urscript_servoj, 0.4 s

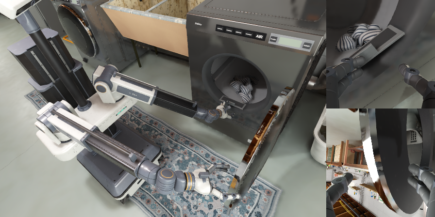R joints -7 90 252 58 -43 -164, 876 79 760, 65 67 -36, -75 65 -14, 95, tips 0 -57 145, 12 55 147, -12 55 147. L joints 31 62 244 -79 -44 159, 589 682 418, 14 88 -46, 77 -39 -51, 58, tips 0 39 145, 12 -33 145, -12 -38 146. Torso joints 336. Camera 970 -224 1504, -53 43 -73, 75 64 -16
servoj([-0.1285, 1.5756, 0.252, 1.0125, -0.7522, -2.8621]) # right
rq_move(64) # right
set_thumb([0.000, -0.057, 0.145]) # right
set_index([0.012, 0.055, 0.147]) # right
set_middle([-0.012, 0.055, 0.147]) # right
servoj([0.5328, 1.0768, 0.244, -1.3807, -0.7712, 2.7698]) # left
rq_move(138) # left
set_thumb([0.000, 0.039, 0.145]) # left
set_index([0.012, -0.033, 0.145]) # left
set_middle([-0.012, -0.038, 0.146]) # left
set_torso([0.336])

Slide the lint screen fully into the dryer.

servoj([-0.1542, 1.5514, 0.267, 1.0512, -0.7139, -2.8525]) # right
rq_move(63) # right
servoj([0.5386, 1.1372, 0.213, -1.2088, -0.7672, 2.6171]) # left
rq_move(0) # left
set_thumb([0.000, 0.075, 0.146]) # left
set_index([0.012, -0.092, 0.137]) # left
set_middle([-0.012, -0.069, 0.148]) # left
